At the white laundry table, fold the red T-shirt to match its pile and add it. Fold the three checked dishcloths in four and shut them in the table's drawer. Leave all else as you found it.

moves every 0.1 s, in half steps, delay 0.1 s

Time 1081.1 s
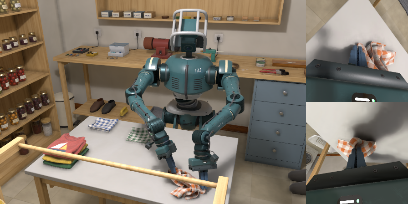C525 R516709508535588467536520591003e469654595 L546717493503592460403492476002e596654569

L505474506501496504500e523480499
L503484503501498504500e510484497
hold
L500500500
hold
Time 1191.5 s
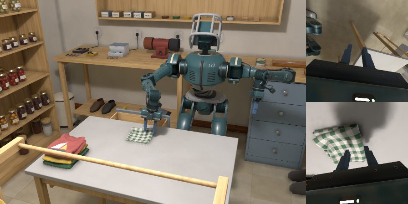C525 R486717606485598491596512473041e487668685 L636694619484596478487476404029e704659675

R499520498
R500518500
R500518500
R500512500
R500504500500500500494
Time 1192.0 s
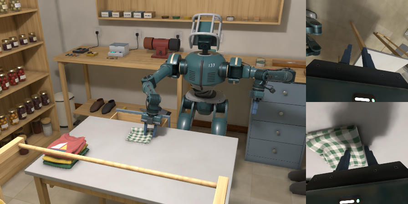C525 R486721606485598491596512473041e487670685 L636694619484596478487476404029e704659675

R497502500
R493500501500500500490
R490500503
R491500502500500500490
R493500504500500500490
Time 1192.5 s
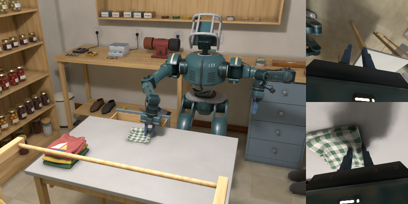C525 R485722607485598491596512473024e486671686 L636694619484596478487476404029e704659675

R491500502500500500493
R491500502
R491500502500500500494
R490500503500500500494
R490502503
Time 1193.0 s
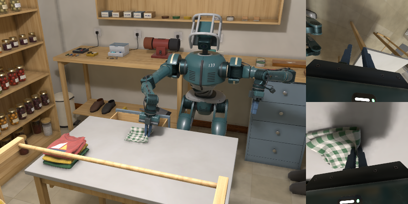C525 R483721607485598491596512474005e485671686 L636694619484596478487476404029e704659675

hold
hold
R498502501
R498500501
R497488500499500498500
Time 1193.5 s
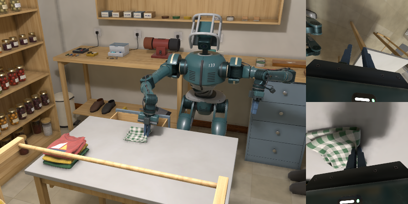C525 R482721608485598491596512473005e485671687 L636694619484596478487476404029e704659675

R497474500499500496500
R496466501499500496500
R496464501499498496500
R497464503499498496500
R497466503499500496500
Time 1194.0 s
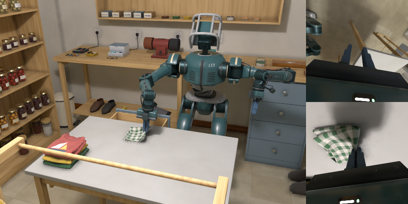C525 R481713608489599490596508474004e483667687 L636694619484596478487476404029e704659675

R498480501
hold
hold
R499498498
R496486501499500498500
R493470504
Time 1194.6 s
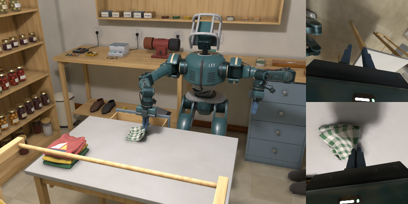C525 R480710608490599490596507474004e483666688 L636694619484596478487476404029e704659675

R488454508499500496500
R486446512499502496500
R481444518499502496500
R477442525499502496500
R473444536499502496500e466472528
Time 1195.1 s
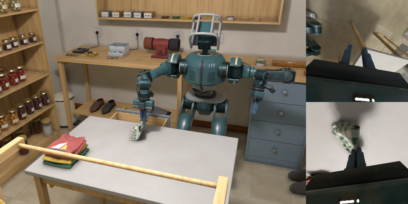C525 R477697611493599489596503473004e479660691 L636694619484596478487476404029e704659675

R471446546499502496500
R469456556
R468468558500500497500
R467482560500502497500
R464492560
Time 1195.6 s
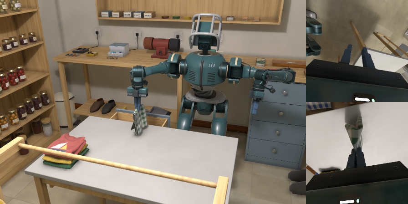C525 R469686625496599488596500472004e467658703 L636694619484596478487476404029e704659675

R462496561
R461498562500502500500
R461498565500504500500
R459498566
R458498565
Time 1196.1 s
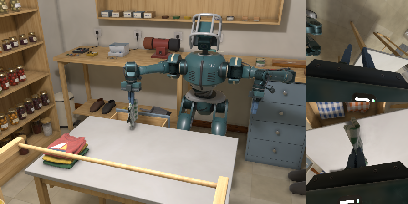C525 R459685642496599488595500469004e458660718 L636694619484596478487476404029e704659675

R458498565502502499500
R459498566
R461500565
R462502564
R464506560
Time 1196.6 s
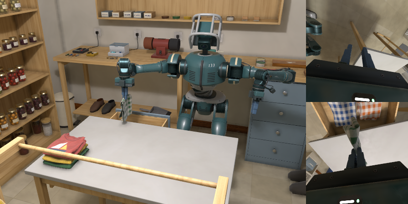C525 R448684659497599488595500468004e452662735 L636694619484596478487476404029e704659675

R464514560
R465522558
R467530560501500502500
R467536557
R470538552
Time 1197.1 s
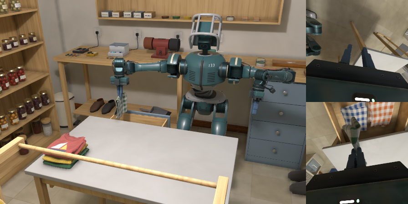C525 R438691677496599489595500468004e451663752 L636694619484596478487476404029e704659675

R474536546
R480532538
R485524529
R492512515
hold
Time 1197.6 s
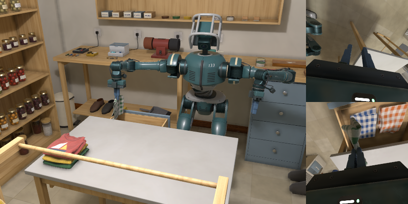C525 R433698685496599489595500468004e452663762 L636694619484596478487476404029e704659675

hold
hold
hold
hold
hold
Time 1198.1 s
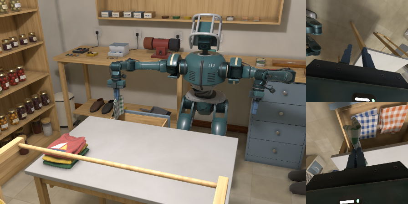C525 R433698685496599489595500468004e452663762 L636694619484596478487476404029e704659675

hold
hold
hold
hold
hold
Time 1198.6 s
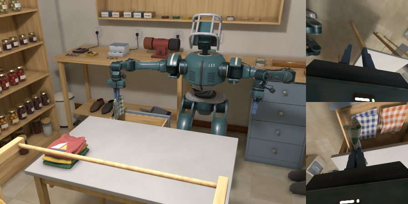C525 R433698685496599489595500468004e452663762 L636694619484596478487476404029e704659675

hold
R504510499
R507522496
R512532495498500501500
R512536495500500503500
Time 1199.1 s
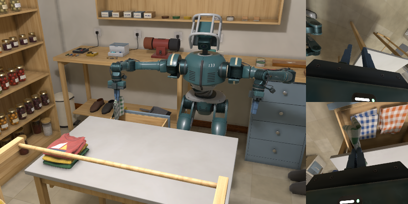C525 R435701685496599489595500468004e452663763 L636694619484596478487476404029e704659675

R506534498502500506500
R500534500502500509500
R494530502506500516500
R488528505507502523500
R488524502509500526500
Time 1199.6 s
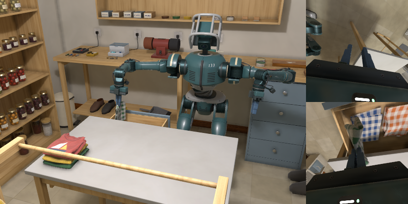C525 R435711685484598492594513468004e452664763 L636694619484596478487476404029e704659675

R494524502509500526500
R500522500508500525500
R503522500508500525500
R506522498508500525500
R512522495507500523500e497506479
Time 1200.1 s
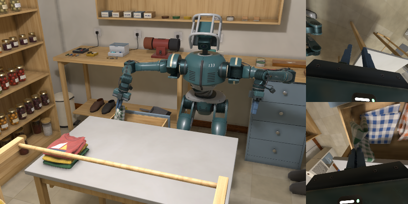C525 R434717685461592500588537471004e451666760 L636694619484596478487476404029e704659675

R518522493507502520500e498508476
R526522491506502516500e498510470
R532526488505500512500
R538526486504500507500
R539528488504500505500
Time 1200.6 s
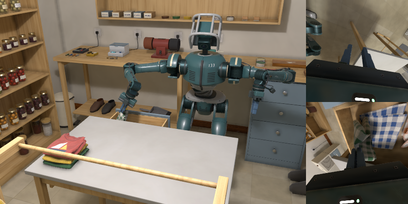C525 R440722683449586504582550472004e451669752 L636694619484596478487476404029e704659675

R536530487504502502500
R535532489
R532534488503500500500
R531538490
R528540489503498497500
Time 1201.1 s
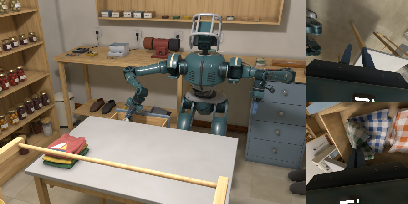C525 R450731680448585507581552473004e452674744 L636694619484596478487476404029e704659675

R525536489
R523532491503500497500
R519526494503500497500
R513520497502500496500
R506512498502500496500
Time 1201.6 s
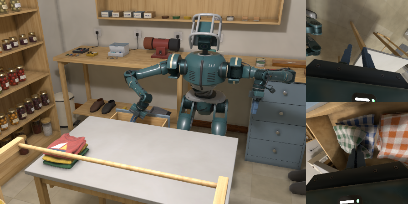C525 R456739677450586509582551475004e453678740 L636694619484596478487476404029e704659675

R502504499502500499500
hold
hold
hold
R505504506502500499500
R510508512504502499500
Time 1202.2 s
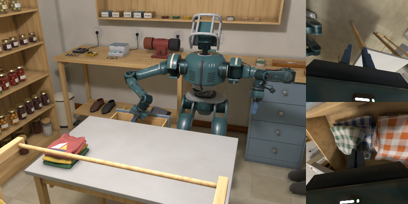C525 R456740677451586509583550475004e453679739 L636694619484596478487476404029e704659675

R513514515
R512516514504502499500
R509514511
R507512505504502499512
R504506502
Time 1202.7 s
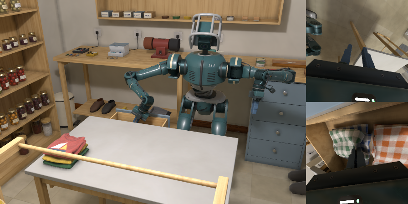C525 R459744681452586514583550476008e454680739 L636694619484596478487476404029e704659675

hold
hold
R500498500499502498510
R502498499
R503498497499500496506
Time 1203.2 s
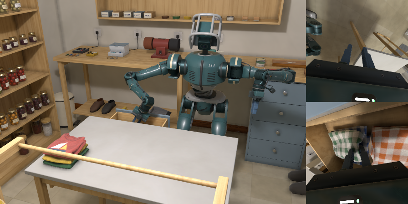C525 R459744681453587514583550475026e454680739 L636694619484596478487476404029e704659675

R510494497498498494500
R515488496498500491500
R520478493496502485500
R521468490494504481500
R518468493493502482500
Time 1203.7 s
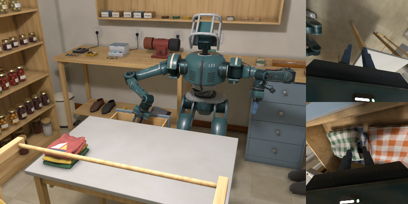C525 R463740679460591512587541473030e453678740 L636694619484596478487476404029e704659675

R512470495494502487504
R509466498494502487500
R506456498493500482504
R506448498490500482500e492468525
R504440499490500482500e492466531
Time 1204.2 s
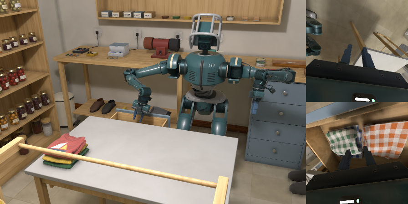C525 R466730678475597506592526470036e452673745 L636694619484596478487476404029e704659675

R504436502487500482500e496474529
R501434504487500482503
R500436506488498486500
R498440507490498488500
R497452505492500491500
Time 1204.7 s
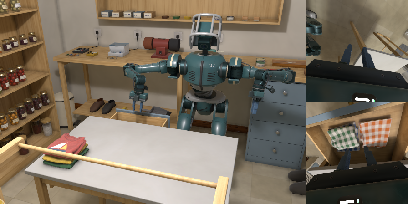C525 R466713679489599495594509468039e451667753 L636694619484596478487476404029e704659675

R497462505492500494500
R498480504
R498494501499500498500
hold
hold
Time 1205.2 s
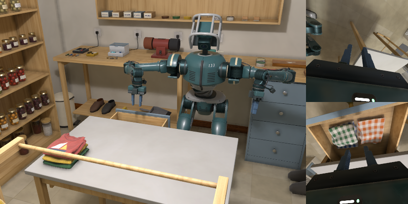C525 R466707680493599491595503468039e451666756 L636694619484596478487476404029e704659675

R494516500504500502500
R487532498507500502500
R482550497510500505500
R479562497510502505500
R479574497511502504500
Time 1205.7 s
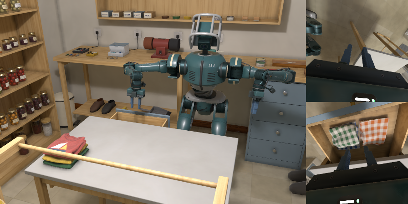C525 R463715679491600496595507468039e451668753 L636694619484596478487476404029e704659675

R480580496513500502500
R485576495510500502500
R489570496508502501500
R493556498506502500500
R496542498504500502500
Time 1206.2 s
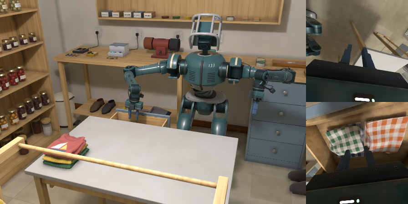C525 R459734678490599506594511468039e452674748 L636694619484596478487476404029e704659675

R499522498
hold
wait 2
R500500500
R500502500
R500518503
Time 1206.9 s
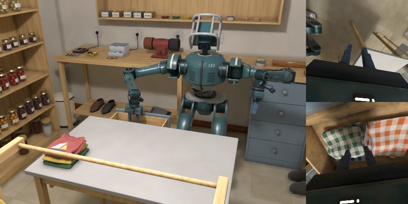C525 R458738678489599507594512468039e452675747 L636694619484596478487476404029e704659675

R500534503
R500540503
R500538503e500500497
R500534503e500500497
R498526501
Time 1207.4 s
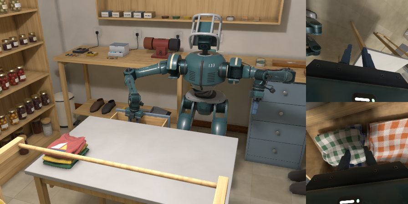C525 R458748679489599507594513468039e452676747 L636694619484596478487476404029e704659675

R500516500
R500506500500500500492
R497500500
R494500502500500500490
R491500502
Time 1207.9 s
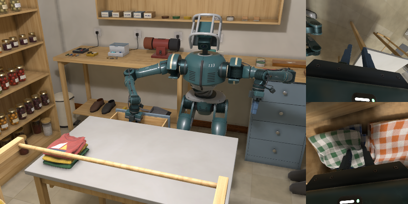C525 R458750679489599507594512468024e452677747 L636694619484596478487476404029e704659675

R491500502500500500494
R493500504
R493500504500500500492
R491500502
R491500502500500500495
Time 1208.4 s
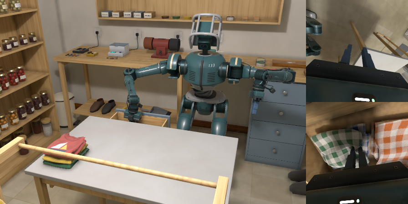C525 R456750680489599507594512468009e452676748 L636694619484596478487476404029e704659675

R491500502500500500495
R491500502
hold
R498500501
hold
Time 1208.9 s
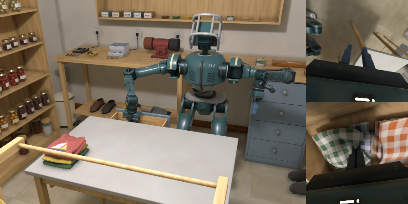C525 R454750681489599507594512468002e452676748 L636694619484596478487476404029e704659675

R500498500
R498484501500500497500
R496470501499500496500
R496464501499500496500
R497464503499500496500
R496464501499500496500
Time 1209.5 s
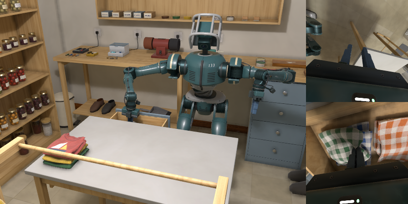C525 R453742681493600506594509468002e452674750 L636694619484596478487476404029e704659675

R496466501499500496500
R497480500
R498494501
hold
R500500500
R502502499
R504518499
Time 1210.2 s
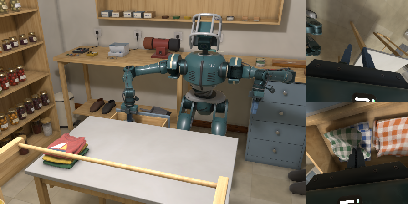C525 R453738681494600506595507468002e452673751 L636694619484596478487476404029e704659675

R509536498501500504500
R512540495501500507500
R516534494502500509540
R519518494502500506540
R520506493501500504540
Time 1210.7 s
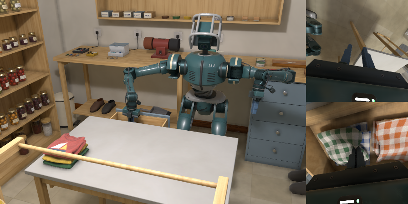C525 R456746680489599507594512469008e452676748 L636694619484596478487476404029e704659675

R515500496500500503535
hold
hold
hold
hold
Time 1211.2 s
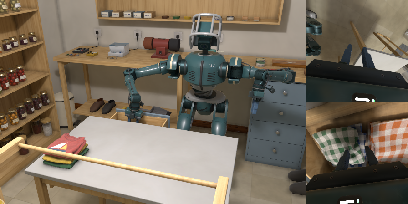C525 R458746679488599507594514469048e452676747 L636694619484596478487476404029e704659675

R500502500
R500510500
R500520500
R500524500
R502522499
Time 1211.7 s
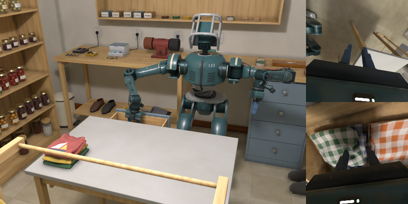C525 R458750679488599507594514469048e452678747 L636694619484596478487476404029e704659675

R502514499
R500504500
hold
hold
hold
R500490500
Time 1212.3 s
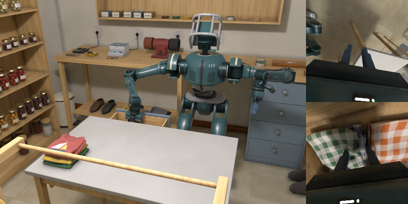C525 R458751679488599507594514469048e453678746 L636694619484596478487476404029e704659675

R498482501500500500488
R494486502
R490496503500500500488
R491506502
R496512501
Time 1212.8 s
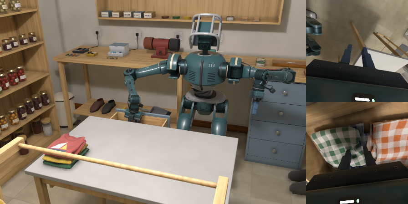C525 R456749680488599507594514468035e452677748 L636694619484596478487476404029e704659675

R500514500
R500512500502500499494
R498508501
R496504501500500500491
R494500502
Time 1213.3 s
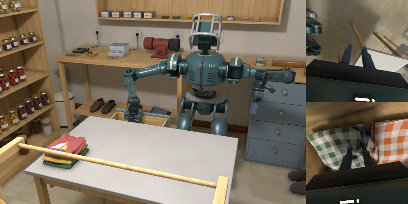C525 R456752680488599508594513469021e453678747 L636694619484596478487476404029e704659675

R491500502500500500495
R491500502
R493500501500500500493
R494500502
R493502504500500500495
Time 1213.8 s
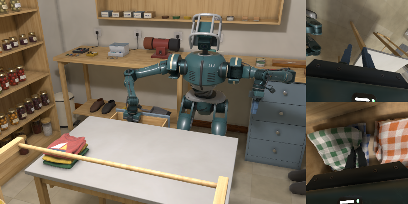C525 R454752680488599508594513469008e452678748 L636694619484596478487476404029e704659675

R493502504
R494504502
R496504501
hold
hold
R497502503
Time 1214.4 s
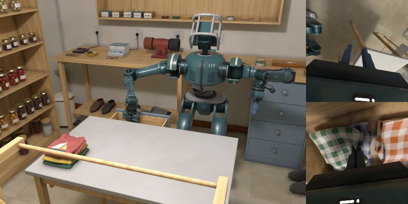C525 R453751681489599507594513469003e452677748 L636694619484596478487476404029e704659675

R497488503
R496472501499500496500
R496464501498500494500
R494462502498500494500
R497462503498500494500
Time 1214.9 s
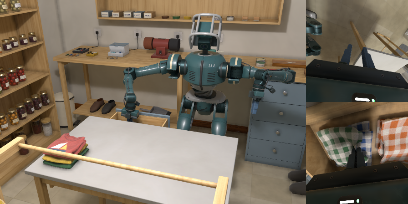C525 R452745681492599506594510469003e452675751 L636694619484596478487476404029e704659675

R496464501498500494500
R497478500
R498492501
hold
hold
R497490500500500497500
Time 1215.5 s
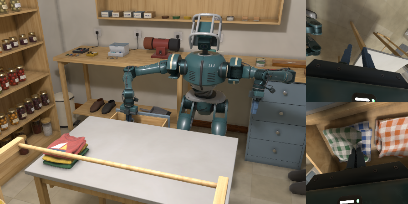C525 R451740681494600505595507469003e452673752 L636694619484596478487476404029e704659675

R493478501
R488466502499500496500
R487460503498500494500
R484454503498500494500
R481450506499500496500
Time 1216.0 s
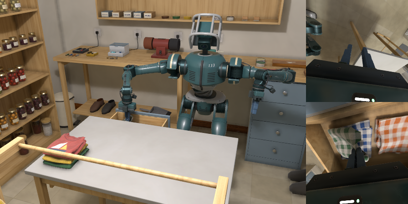C525 R449731682499600504595503468003e451671754 L636694619484596478487476404029e704659675

R478448505
R475448505500500497500
R475448505
R474450506499502498500
R475454505
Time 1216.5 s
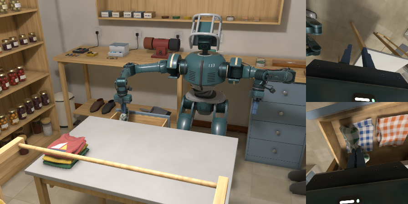C525 R443718683501600504595500468003e451668755 L636694619484596478487476404029e704659675

R475460505500500500500
R480468504
R486476502
R493486501e499490498
hold
